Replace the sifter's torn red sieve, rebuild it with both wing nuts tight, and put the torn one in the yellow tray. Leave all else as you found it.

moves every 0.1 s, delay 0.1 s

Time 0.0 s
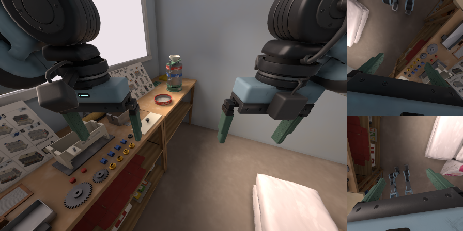C535 R541551297500600499600500499110e608531282 L465551300500600500400500500110e396525285

hold
R500497500 L500497500
R500491499e500491498 L500491499e502499502
R500484499501500500500e500483497 L500484499501500500500e504495502
R500477499e499479496 L500478499e504488501
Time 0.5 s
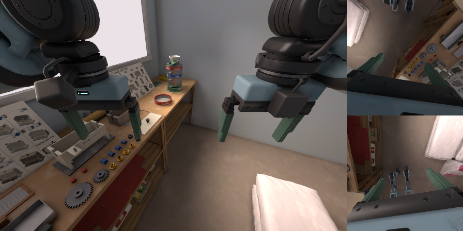C535 R541550298500600500600500499110e608531283 L465550301500600500400500500110e396527285

R500473499e498476496 L500473499e505483500
R500472500501500500500e498474495 L500472500501500500500e504480498
R500477500e499477495 L500477500e503481496
R500477499e499478494 L500477499e503480496
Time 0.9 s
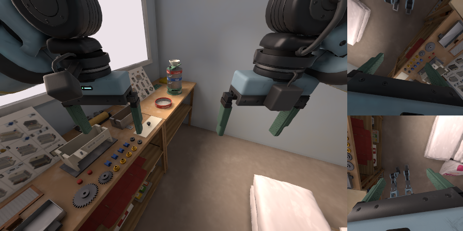C535 R541549302500600501600500499110e607531285 L465550305500600502400500500110e398531289

R500478499e499478494 L500478499e502479494
R500480499e499479493 L500479499e502481494
R500480500501500500500e499479492 L500480500501500500500e502481493
R500479500e498479491 L501479500e502479491
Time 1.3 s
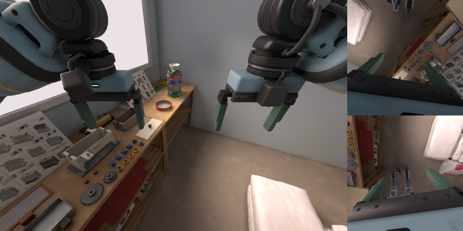C535 R541550307500600501600500499110e607532288 L465551310500600502400500500110e399533293

R500479500e497479490 L500480500e502479490
R500480500e497479489 L500480500e503479489
R500485501499500500500e497482489 L500485501499500500500e503483488
R500491502498500500500e497485487 L500491502498500500500e503485487
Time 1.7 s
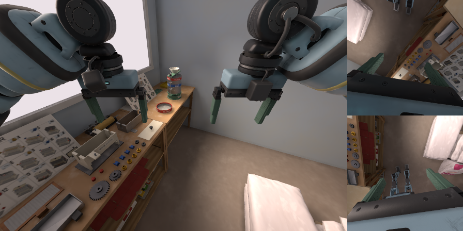C535 R541552316500600502600500499110e606534293 L465553319500600502400500500110e400534298

R500498503498500500500e497491490 L500499503498500500500e503492490
R500504503 L500504503
L500504502499500500500
hold
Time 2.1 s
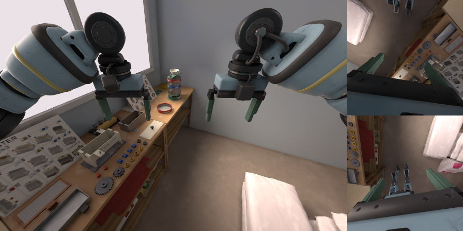C535 R541558324500600499600500499110e605536296 L465558328500600499400500500110e401536301

hold
hold
B502499501
B507497504
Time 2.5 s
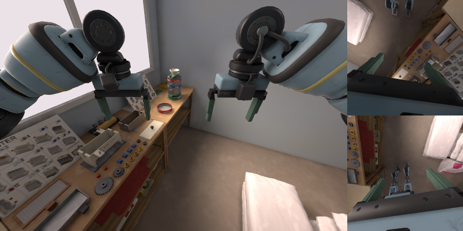C535 R541557324500600499600500499110e605536296 L465557327500600500400500500110e401536301

B514493507
L501500502 B521489511
B528486514
B534483518
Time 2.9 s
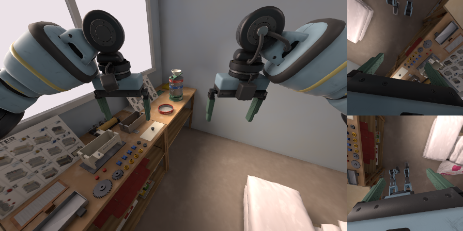C535 R542557324500600500600500499110e605535294 L465557327500600500400500500110e401536301

B540480521
B545477524
B550475526
B555473528
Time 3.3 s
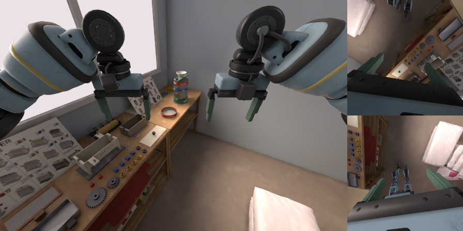C535 R542557324500600500600500499110e604535293 L465557327500600500400500500110e401536300

B559472530
B561471532
B563469533
B564468533
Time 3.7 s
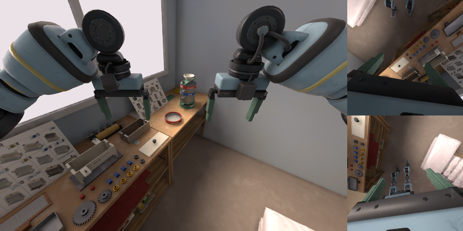C535 R541557324500600500600500499110e605535296 L465557327500600500400500500110e401536301

B565468534
B565469534
B564470533
B562470532
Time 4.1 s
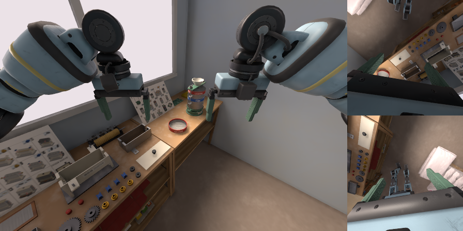C535 R541557324500600499600500499110e603535291 L465557327500600500400500500110e400536299

B560471531
B556472529
B552474527
B548477525
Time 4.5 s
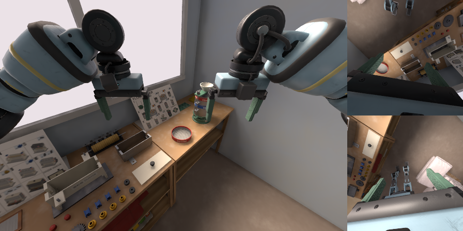C535 R541557324500600499600500499110e603535292 L465557327500600500400500500110e400536299

B543480522
B536482519
B530484516
B524488513
